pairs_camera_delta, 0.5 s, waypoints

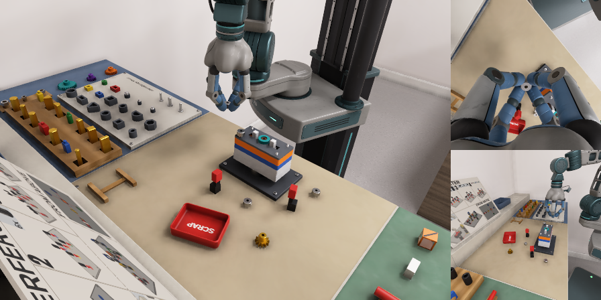R 5 -115 829, -3 80 60, 73 43 -53, 13, tips 0 -16 157, 16 0 157, 0 16 157, -16 0 157. Base. Camera 537, 3 -80 -60

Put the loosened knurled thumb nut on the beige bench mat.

position x=-3 y=+83 z=+62 rotation rx=-1.9 ry=+42.0 rz=+32.0 grip=-13 thumb thumb_x=+0 thumb_y=+5 thumb_z=-2 index index_x=-8 index_y=+0 index_z=-4 middle middle_x=+0 middle_y=-9 middle_z=-5 ring ring_x=+7 ring_y=+0 ring_z=-3 | base forward=+0 left=+0 turn_left=+0.0
